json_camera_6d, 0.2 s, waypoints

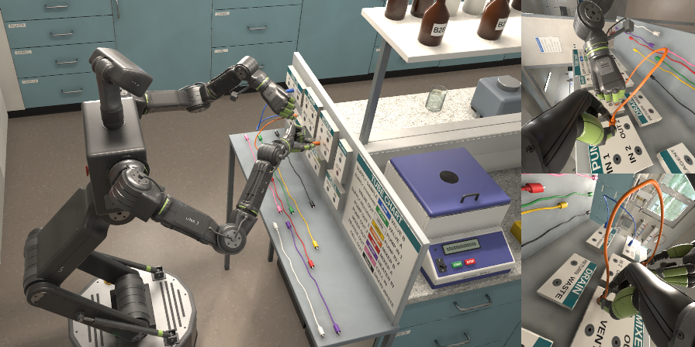R 170 -104 1898, 90 5 42, -29 -64 71, 0, tips 16 36 124, 17 53 124, 6 44 68, -10 41 61, -22 40 54. L 107 -202 1913, 68 37 64, -31 -65 70, 2, tips 15 -35 124, 16 -58 125, 7 -45 62, -10 -42 56, -22 -42 51. Base. Camera 1373, 7 -75 -66
{"right": {"position": [0.170, -0.104, 1.898], "rotation": [-0.307, 0.766, 0.565, -0.295, -0.641, 0.708], "gripper": 0.000, "thumb": [0.016, 0.036, 0.124], "index": [0.017, 0.053, 0.124], "middle": [0.006, 0.044, 0.068], "ring": [-0.010, 0.041, 0.061], "little": [-0.022, 0.040, 0.054]}, "left": {"position": [0.107, -0.202, 1.913], "rotation": [-0.666, 0.670, 0.327, -0.306, -0.646, 0.700], "gripper": 0.002, "thumb": [0.015, -0.035, 0.124], "index": [0.016, -0.058, 0.125], "middle": [0.007, -0.045, 0.062], "ring": [-0.010, -0.042, 0.056], "little": [-0.022, -0.042, 0.051]}, "base": [0.000, 0.000, 0.000]}

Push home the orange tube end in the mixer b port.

{"right": {"position": [0.181, -0.100, 1.900], "rotation": [-0.306, 0.766, 0.565, -0.288, -0.640, 0.712], "gripper": 0.000, "thumb": [0.016, 0.042, 0.122], "index": [0.017, 0.049, 0.123], "middle": [0.006, 0.044, 0.068], "ring": [-0.010, 0.040, 0.061], "little": [-0.021, 0.040, 0.055]}, "left": {"position": [0.109, -0.201, 1.914], "rotation": [-0.669, 0.669, 0.325, -0.306, -0.646, 0.700], "gripper": 0.000, "thumb": [0.016, -0.048, 0.120], "index": [0.018, -0.046, 0.121], "middle": [0.007, -0.045, 0.062], "ring": [-0.010, -0.042, 0.056], "little": [-0.021, -0.041, 0.051]}, "base": [0.000, 0.000, 0.000]}
